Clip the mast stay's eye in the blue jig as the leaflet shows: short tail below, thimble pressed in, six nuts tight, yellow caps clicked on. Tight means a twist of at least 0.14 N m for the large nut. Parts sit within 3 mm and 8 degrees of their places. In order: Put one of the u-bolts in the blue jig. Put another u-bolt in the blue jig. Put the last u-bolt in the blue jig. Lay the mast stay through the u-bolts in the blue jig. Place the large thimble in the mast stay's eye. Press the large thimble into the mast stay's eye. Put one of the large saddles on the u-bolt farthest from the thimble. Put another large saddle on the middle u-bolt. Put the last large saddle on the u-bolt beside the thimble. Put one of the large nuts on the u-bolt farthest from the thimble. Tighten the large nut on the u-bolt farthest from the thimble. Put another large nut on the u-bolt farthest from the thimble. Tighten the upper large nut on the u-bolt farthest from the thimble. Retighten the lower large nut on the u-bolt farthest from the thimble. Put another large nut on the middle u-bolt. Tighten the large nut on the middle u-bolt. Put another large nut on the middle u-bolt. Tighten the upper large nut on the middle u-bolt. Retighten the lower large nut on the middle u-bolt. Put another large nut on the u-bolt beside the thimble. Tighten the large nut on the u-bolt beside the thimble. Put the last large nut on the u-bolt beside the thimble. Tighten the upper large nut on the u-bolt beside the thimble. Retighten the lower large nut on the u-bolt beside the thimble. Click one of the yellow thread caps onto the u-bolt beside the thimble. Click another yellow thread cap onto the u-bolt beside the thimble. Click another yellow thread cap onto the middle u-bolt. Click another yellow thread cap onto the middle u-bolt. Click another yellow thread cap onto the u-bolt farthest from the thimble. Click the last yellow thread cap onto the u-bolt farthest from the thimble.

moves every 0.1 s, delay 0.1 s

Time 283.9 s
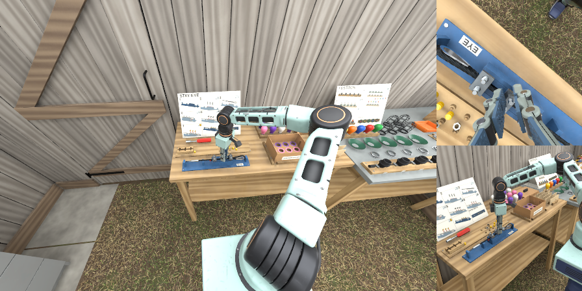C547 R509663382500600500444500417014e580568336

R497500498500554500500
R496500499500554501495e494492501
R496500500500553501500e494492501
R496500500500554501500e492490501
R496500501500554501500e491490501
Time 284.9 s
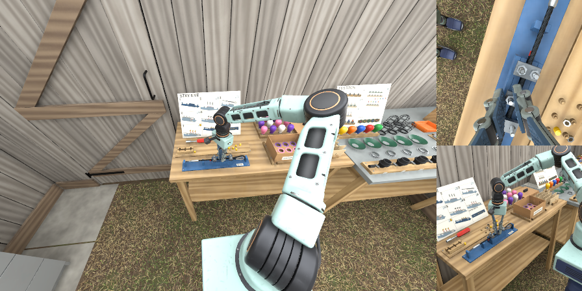C547 R506663382500600500438500579014e572557336

R502500498500457500500e510510499
R504500498500448500500
R505500499501447500500e510512499
R504500499501447500500e510513499
R504500500500447499500e508513500
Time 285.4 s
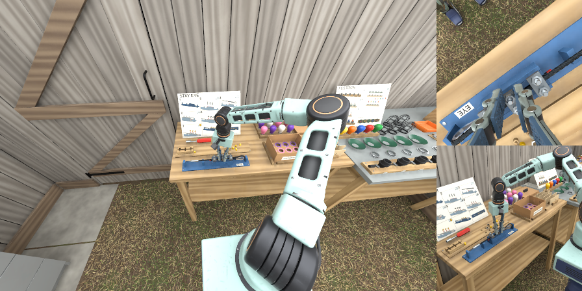C547 R507663381500600500400500508018e578563336

R504500501500446499500e506512501
R503501502500446499500e506511500
R503500502500446500500
R503500503500451500500e504509500
R502500502500470500500
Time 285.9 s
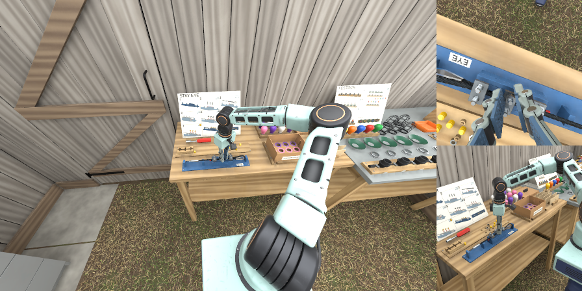C547 R509663382500600500440500420018e581568336

R500500500500492500491
R499500499500521500500e498495500
R497500497500543500500e496491500
R497500498500552500500e494491501
R496500498500554500500
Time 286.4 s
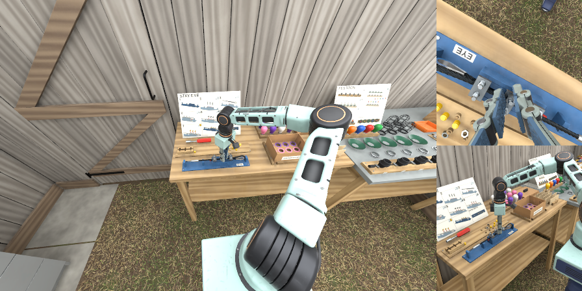C547 R509663381500600500422500437014e579566336

R496500499500553500494e493490501
R496500500500553501500e493492501
R496500501500554501500e493490500
R496500502500553501500e493490500
R496500502500553501500e491489501
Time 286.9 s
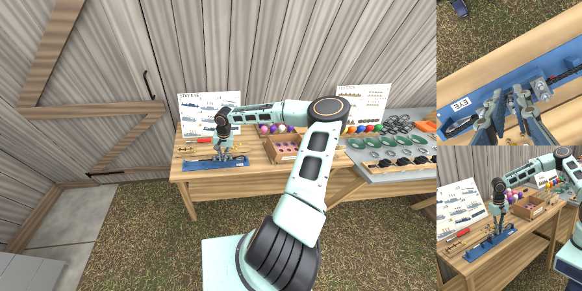C547 R507663381500600500405500532014e575560336

R497500503500550501500e491489500
R498500502500531500500
R499500501501511500500
hold
hold
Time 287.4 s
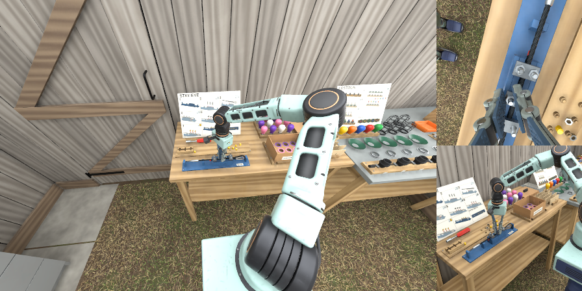C547 R506663382500600500439500579014e572556336

R501500500500477500510e506507500
R502500499500455500504
R504500498500447500500e512513499
R504500498500446500500e512513499
R504501499500447500500e510512499
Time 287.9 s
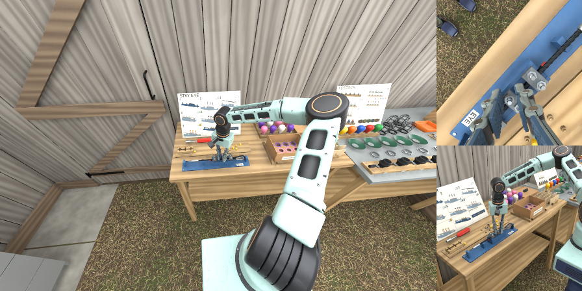C547 R507663381500600500407500537018e575560336

R504501500500446499500e508511499
R504500500500447499500e506511500
R503500501500447500500e506510500
R503500503500447500500e505510500
R503500503501450499500
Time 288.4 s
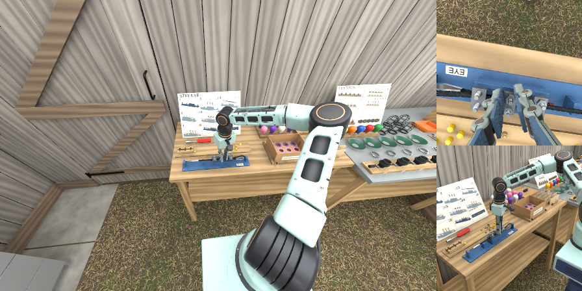C547 R509663381500600500426500432018e580568336

R501500501500470499500e502507501
R500500500500493500491
R499501500500520500500
R498500498500540500500e496491500
R497500498500548500500
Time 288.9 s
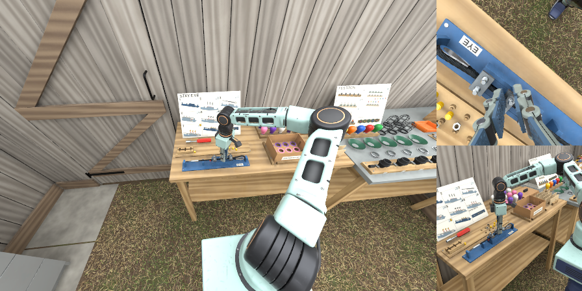C547 R509663382500600500444500417015e580569336

R497500498500550501500e495491500
R497500499500550501494
R496500500500549501500e493492501
R496500500500550500500e493492501
R496500501500546500500e493491501
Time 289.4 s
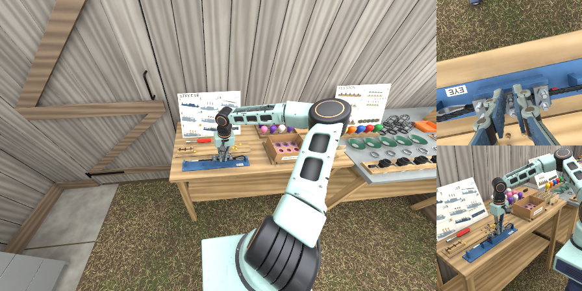C547 R507663381500600500400500504014e576562336

R498500501500529501500
hold
hold
hold
R501500501500487500510
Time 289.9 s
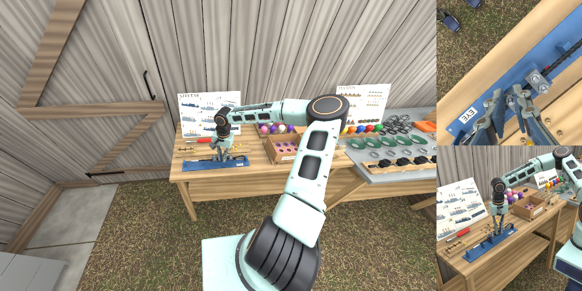C547 R507663381500600500407500538014e575561336

R502500501500473500504e504506500
R502500501500468500500
R502500501500470500480e505508500
R501500501500481500500
R500500500
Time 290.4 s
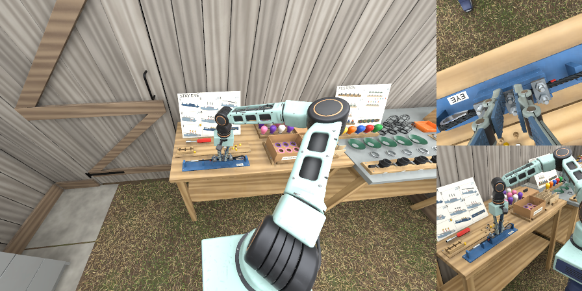C547 R508663381500600500400500496013e577563336

hold
hold
hold
R499500500500517500500
R498500500500533500500e496493500
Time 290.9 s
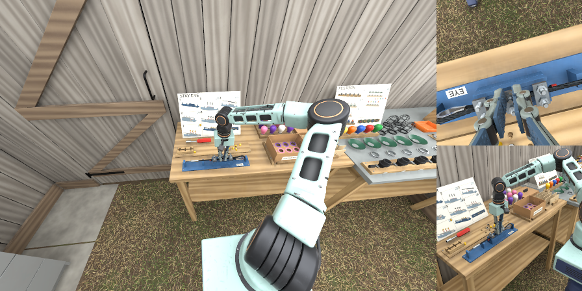C547 R507663381500600500400500500012e577563336

R498500500500539500500
R498500501500535501500e495493500
R499500500500522500500
R499500500500508500500
hold
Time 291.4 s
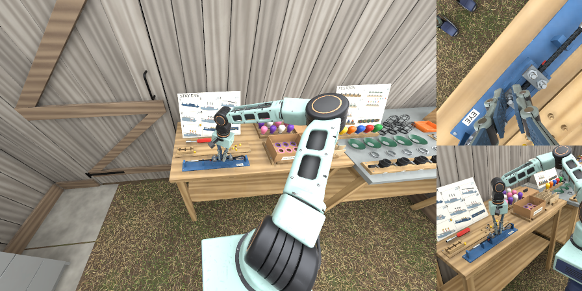C547 R507663382500600500412500547012e575560336

hold
R501500500500480500510e504506500
R502500499500461500506
R502500500500454500500e507511500
R502500500500453499500
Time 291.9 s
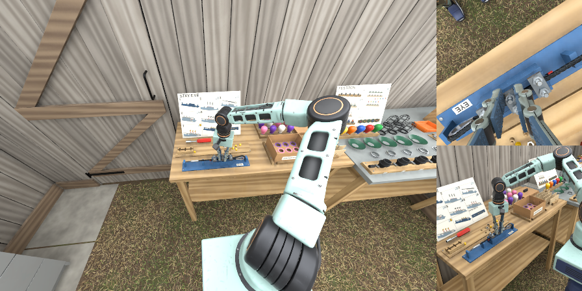C547 R507663382500600500400500503018e577563336

R503500500500453499500e506511500
R503500501500457500482
R502500501500473500500
R500500501500490500500
hold
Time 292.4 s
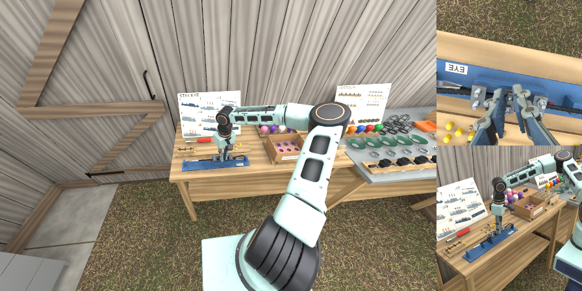C547 R508663382500600500416500446013e579566336

R500500500500503500500
R499500499500520500500e499498500
R498500499500537500500
R498500499500544500500e494491501
R497500500500546500500
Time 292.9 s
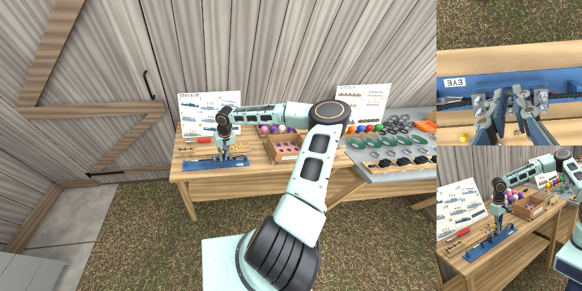C547 R508663382500600500402500479012e578564336

R498500500500547500500e493492501
R498500501500543500500
R498500501499528501500
R499500500
R500500500500502500500
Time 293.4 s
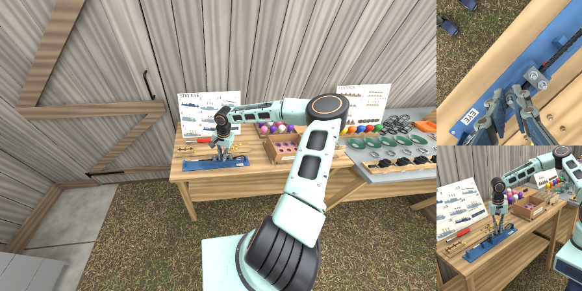C547 R507663382500600500411500545012e575560336

hold
hold
R501500500500479500510e504506500
R502500499500458500505
R502500500500451500500e507511500
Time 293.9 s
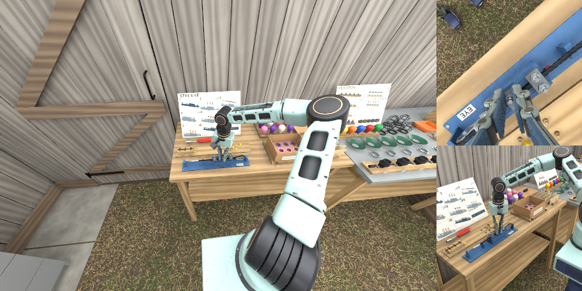C547 R507663381500600500401500516017e576562336

R502500500500451499500e507513501
R503500501500451499500
R503500501500453500482e505509500
R501500500500471500500
hold
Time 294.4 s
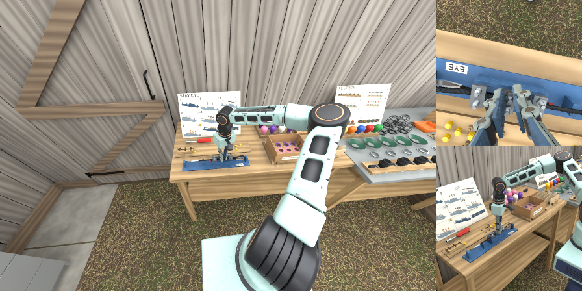C547 R508663382500600500420500440013e579567336

hold
hold
hold
R499500500500515500500
R499500500500529500500e498495500
R498500500500534500500
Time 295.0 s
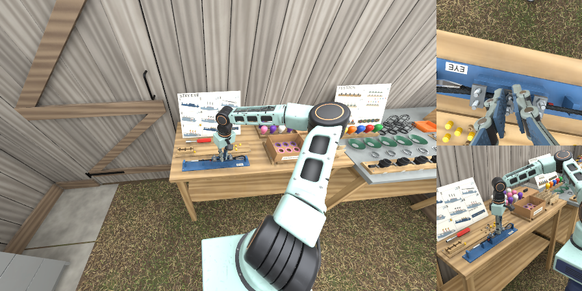C547 R508663382500600500413500451012e579566336

R498500500500533500500e497494500
R499500500500520500500
R500500500500508500500
hold
hold
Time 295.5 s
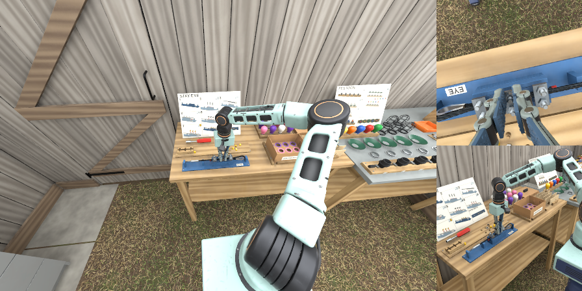C547 R508663381500600500401500486012e578564336

R499500500500515500500
R498500500500530500500e496495500
R498500500500535500500
R498500501500532500500
R499500500500521500500
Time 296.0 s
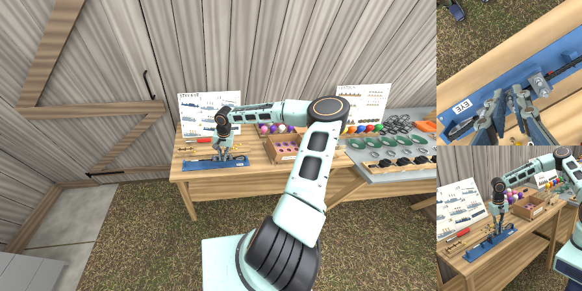C547 R507663382500600500405500532013e575561336

R499500500
Re503503500
hold
hold
R501500500500477500510
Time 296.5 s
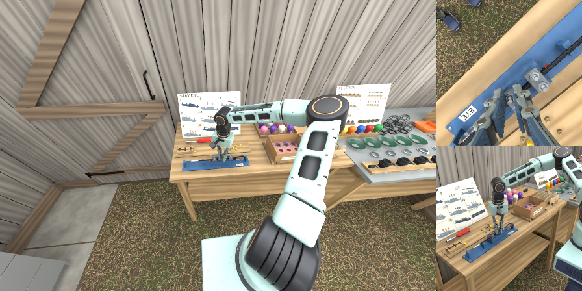C547 R507663382500600500407500538013e575561336

R502500500500453500504e508510499
R503500500500444500500
R503501500500443500500e508513500
R503500501500444499500e507513500
R502500502500447499482
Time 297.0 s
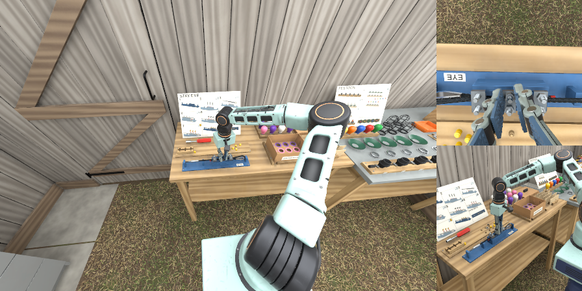C547 R508663382500600500412500453017e579566336

R501500501500467500500
R501500500
R501500500500499500500
hold
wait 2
R500500500500515500500e499500501
